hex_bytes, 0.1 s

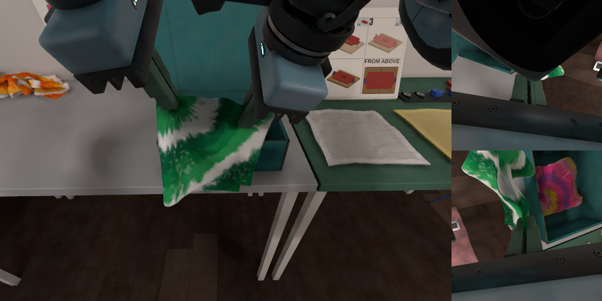R 30 156 245, -26 89 37, -2 -39 92, 3. L -72 117 229, 18 91 38, 1 39 -92, 2. Base. Head 0 42. Camera 364, 0 67 74, 100 0 0

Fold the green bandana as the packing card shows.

7F97CE86B81280E808F5A7E082D8597ED801801F31800800800800800
